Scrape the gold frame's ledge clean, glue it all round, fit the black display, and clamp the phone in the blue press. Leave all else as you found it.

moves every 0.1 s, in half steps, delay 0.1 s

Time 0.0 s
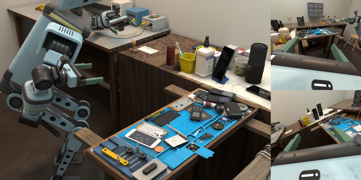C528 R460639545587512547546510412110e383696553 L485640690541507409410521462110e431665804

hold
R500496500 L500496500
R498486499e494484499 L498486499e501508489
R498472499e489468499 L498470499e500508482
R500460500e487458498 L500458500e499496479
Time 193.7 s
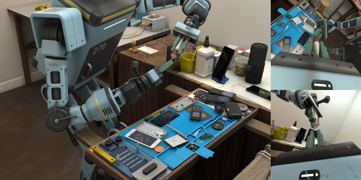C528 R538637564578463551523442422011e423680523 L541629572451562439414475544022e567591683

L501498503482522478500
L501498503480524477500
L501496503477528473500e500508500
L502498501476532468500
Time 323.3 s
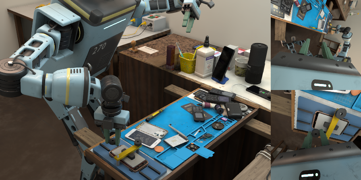C528 R481677476500600500597500477026e404610473 L557615611472569434453430446041e552610714

R524500432498444499500
R522500442498452499500
R518500455500462500500
R511500468500474500500
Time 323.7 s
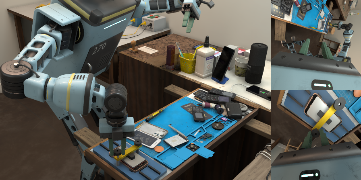C528 R485677463500600500599500514026e409611472 L557615611472569434453430446041e552610714

R508500479500482500500
R503500488
hold
R500498500498500499500
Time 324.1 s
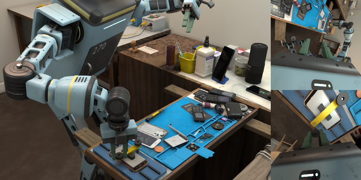C528 R487677459500600501597500525026e412611471 L557615611472569434453430446041e552610714

hold
R500500500
R499500502
R496500513
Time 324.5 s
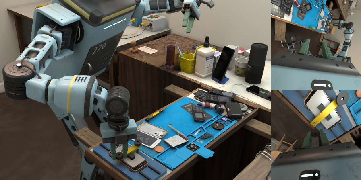C528 R487677459500600500597500525026e411611471 L557615611472569434453430446041e552610714

R492500525
R491504527
R494508522e496494500
R497512514
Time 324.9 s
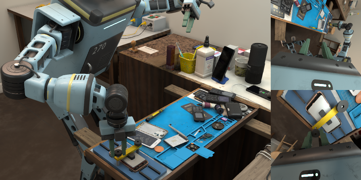C528 R485678464500600500597500525026e410611472 L557615611472569434453430446041e552610714

R500512504
hold
R499512502
hold
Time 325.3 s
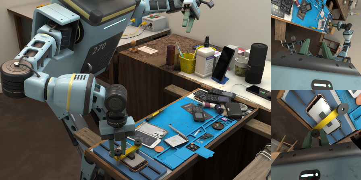C528 R485678465501600499597500525026e410610472 L557615611472569434453430446041e552610714

hold
R501508503
R501504503
hold
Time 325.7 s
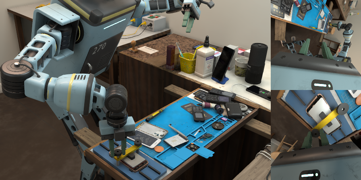C528 R485678465500600499597500525026e410610472 L557615611472569434453430446041e552610714

hold
R499502502
hold
R497500501
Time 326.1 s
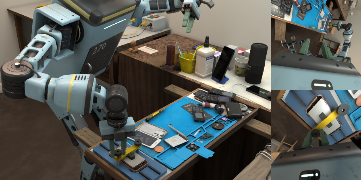C528 R485679465500600500597500525026e410611472 L557615611472569434453430446041e552610714

hold
R498500499
R497500496
hold
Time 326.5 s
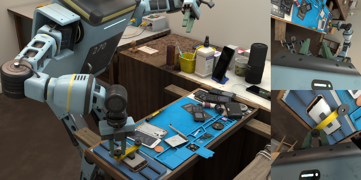C528 R485679465500600500597500525026e409611472 L557615611472569434453430446041e552610714

R499500497
R501500498
R502500496
hold
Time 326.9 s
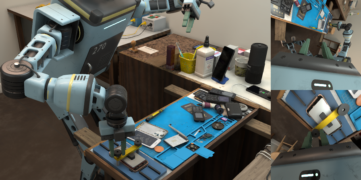C528 R485679465500600500597500525026e409611472 L557615611472569434453430446041e552610714

R503500499
hold
R502500501
R500502500
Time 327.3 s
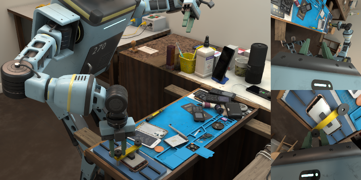C528 R485679465500600500597500525026e410611472 L557615611472569434453430446041e552610714

R500506500
R498506499
hold
hold
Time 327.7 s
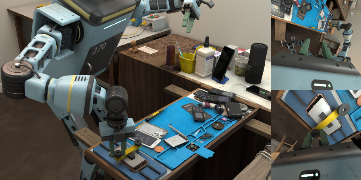C528 R485680465500600500597500525026e410611472 L557615611472569434453430446041e552610714

R500502500
R500504500500506500500
R500504500500544500500
R500504500500584500500
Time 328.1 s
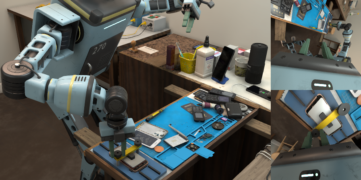C528 R485680465500600500598500520026e410611472 L557615611472569434453430446041e552610714

R500504500499604502500
R500504500499608502500
R502504501500608500500
R503502499500608500500e503496499
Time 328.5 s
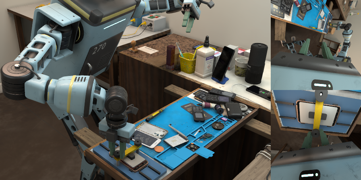C528 R485680465500600500585500448026e410612472 L557615611472569434453430446041e552610714

R503502499500608500500
R503502499500608500500
R504502497500608500500
R504502497497608501500
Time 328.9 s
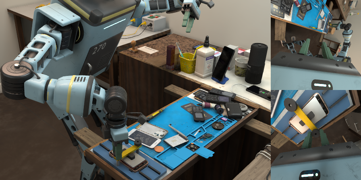C528 R485680465500600501523501403026e409612472 L557615611472569434453430446041e552610714

R504502497497608501500
R504502495498608499500
R504502495498608499500e503496499
R504502495497610501500
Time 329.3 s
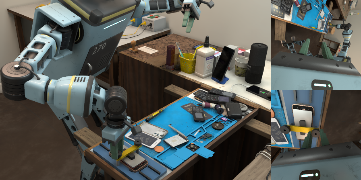C528 R485680466500600501447500415026e409612472 L557615612472569434453430446041e552610714

R504502495497610501500
R504502493497608501500
R504502493498608499500
R504502493497610501500
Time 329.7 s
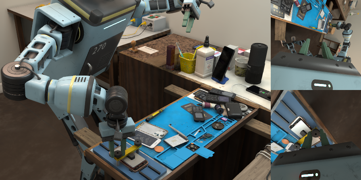C528 R485680466500600501403500478026e410612472 L557615612472569434453430446041e552610714

R502502492497608501500
R501502494497608501500e500496500
R501502494497610501500
R501502494497610501500
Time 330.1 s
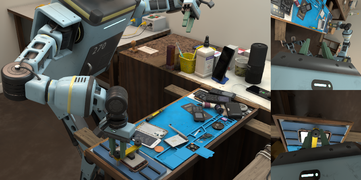C528 R485680466500600501416499554026e410613472 L557615611472569434453430446041e552610714

R499502493497608501500
R498502495497600501500
R498502495499564502500
R498502495499526502500
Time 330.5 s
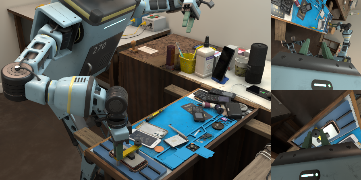C528 R486680465500600500473500596026e409613472 L557615611472569434453430446041e552609714

hold
hold
R498502495498456499509
R498502495498414499500
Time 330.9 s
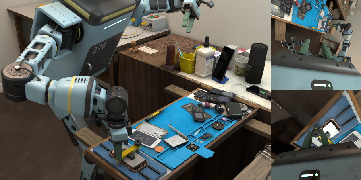C528 R486680465500600501475499597026e410613472 L557615611472569434453430446041e552609714

R499500497500396500500e501492498
R500500500500394500500
R500498500500394500500
R499500502500394500500
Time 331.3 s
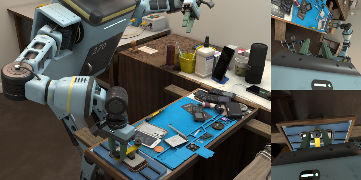C528 R485680465500600500415500553035e410612472 L557615611472569434453430446041e552610714

R500500500501394498500
R500500500501394498500
R500500500500396500500
R500500500500394500500e503494499
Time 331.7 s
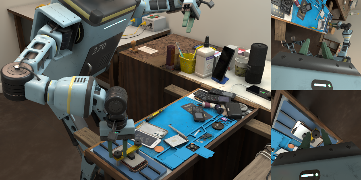C528 R485680465500600500403500477035e409613472 L557615611472569434453430446041e552610714

R500500500501394498500
R501500498501394498500
R500502500500396500500
R500500500500394500500
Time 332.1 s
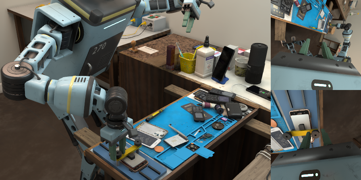C528 R485680465500600500447500415035e410612472 L557615611472569434453430446041e552610714

R500500500500394500500
R500500500501394498500e503496499
R500500500501394498500
R500498500500394500500
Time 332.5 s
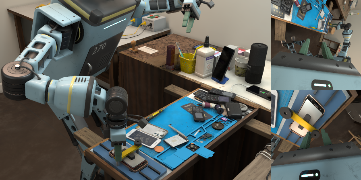C528 R485680465500600500522500402035e410612472 L557615611472569434453430446041e552610714

R500500500500396500500
R500500500500394500500
R500500500500394500500e503494499
R500500500502396501500
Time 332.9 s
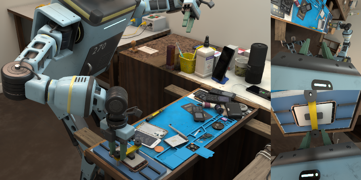C528 R485680465500600499584500446035e410612472 L557615611472569434453430446041e552610714

R500500500503394499500
R500502500501394498500
R500500500501396498500
R500500500500396500500
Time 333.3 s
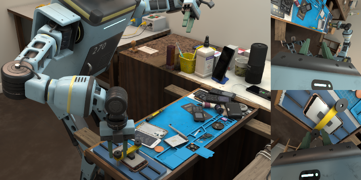C528 R485680465500600500598500521035e410611472 L557615611472569434453430446041e552610714

R500500500500394500500
R500500500500394500500e505492498
R500500500500394500500
R500498500501410498488
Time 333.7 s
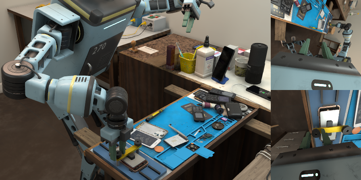C528 R485680465500600500554500584035e410611472 L557615611472569434453430446041e552610714

R500500500500482500500
R499500497499560502500
R499500497499598502500
R498500499500606500495
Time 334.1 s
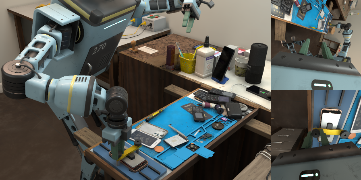C528 R485680465500600500557500582027e410611472 L557615611472569434453430446041e552610714

R498500499500608500500
R500500500499606502500
R500500500499606502500e503496499
R500500500499604502500
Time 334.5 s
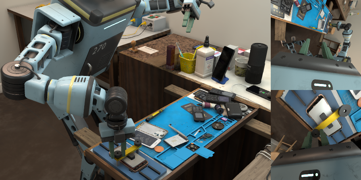C528 R485680465500600500598500518026e410612472 L557615611472569434453430446041e552610714

R500500500499606502500
R500500500499606502500
R503500499499606502500
R503500499499606502500
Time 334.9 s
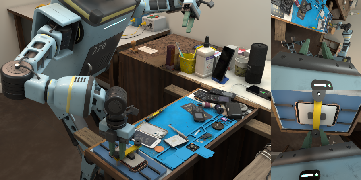C528 R485680465500600500583500444026e409612472 L557615611472569434453430446041e552610714

R503500499500606500500
R503500499500604500500e503496499
R504500497500606500500
R504500497498606499500
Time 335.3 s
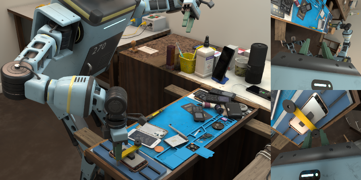C528 R485680465499600500519500402026e410612472 L557615611472569434453430446041e552610714

R504500497498606499500
R504500497497606501500
R504500495497606501500
R504500495497606501500
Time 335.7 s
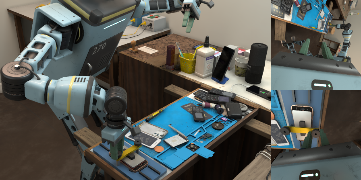C528 R485681465499600500444500417026e409612472 L557615611472569434453430446041e552610714

R504500495498606499500e503496499
R503500495498606499500
R503500495497606501500
R503498495497606501500
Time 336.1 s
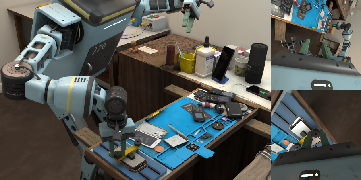C528 R485681466500600501402500480026e410612472 L557615611472569434453430446041e552610714

R503498495497606501500
R501498494497606501500
R501498494499606502500e503496499
R500498496499606502500
